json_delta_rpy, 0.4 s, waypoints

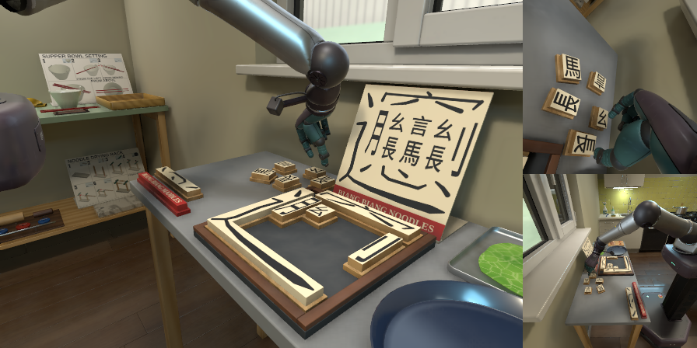R 664 -7 74, 30 -11 -95, 32 95 -1, 34, tips 15 13 124, 15 81 126, 6 44 74, -10 40 66, -21 39 59. Base. Camera 146 -486 288, 56 75 -35, 80 -60 -1

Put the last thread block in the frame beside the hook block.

{"arm": {"position": {"x": 34.5, "y": 37.1, "z": -26.1}, "rotation": {"roll": -1.2, "pitch": -5.0, "yaw": 18.7}, "grip": 0.35, "thumb": {"thumb_x": -0.2, "thumb_y": -0.1, "thumb_z": 0.0}, "index": {"index_x": 0.0, "index_y": 0.4, "index_z": 0.0}, "middle": {"middle_x": 0.0, "middle_y": 0.0, "middle_z": 0.1}, "ring": {"ring_x": -0.1, "ring_y": 0.1, "ring_z": -0.6}, "little": {"little_x": 0.3, "little_y": 0.1, "little_z": 0.1}}}
